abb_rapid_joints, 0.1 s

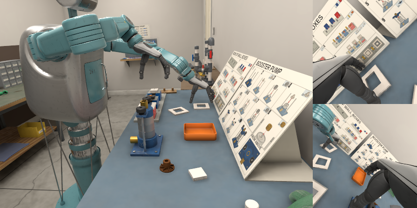R joints 104 41 -84 130 62 -99 90, 454 -141 230, 0 -4 -100, 100 -8 1, 89, tips 15 -5 124, 21 99 125, 4 99 125. L joints 87 17 -98 66 47 -57 66, 663 111 37, 1 5 -100, -100 -1 -1, 94, tips 15 8 124, 21 -102 126, 4 -101 126. Torso joints 275. Base. Camera 580 -957 382, -14 94 -31, 99 13 -7
T_ROB_R: MoveAbsJ [104.1,40.7,-84.1,130.3,61.7,-98.6,89.7], vmax, fine, tool0;
T_ROB_R: g_MoveTo 89.2;
T_ROB_R: Set_thumb [14.8,-5.3,124.2];
T_ROB_R: Set_index [21.0,98.8,125.4];
T_ROB_R: Set_middle [4.0,99.1,125.2];
T_ROB_L: MoveAbsJ [86.8,17.3,-98.2,66.3,47.3,-56.8,65.7], vmax, fine, tool0;
T_ROB_L: g_MoveTo 94.4;
T_ROB_L: Set_thumb [15.1,8.0,124.3];
T_ROB_L: Set_index [20.8,-101.6,125.6];
T_ROB_L: Set_middle [3.7,-101.2,125.7];
Set_torso [274.8];
Set_base [0.0,0.0,0.0];

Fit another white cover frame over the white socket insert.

T_ROB_R: MoveAbsJ [106.2,51.0,-83.5,130.6,64.4,-94.8,82.4], vmax, fine, tool0;
T_ROB_R: Set_thumb [14.9,-5.3,124.3];
T_ROB_R: Set_index [21.0,98.7,125.4];
T_ROB_R: Set_middle [4.1,99.3,125.2];
T_ROB_L: MoveAbsJ [87.0,17.5,-98.1,66.5,47.3,-57.0,65.7], vmax, fine, tool0;
T_ROB_L: g_MoveTo 94.1;
T_ROB_L: Set_thumb [15.1,7.4,124.5];
T_ROB_L: Set_index [20.8,-101.6,125.8];
T_ROB_L: Set_middle [3.7,-101.4,125.7];
Set_torso [273.4];
Set_base [0.2,-0.1,0.0];
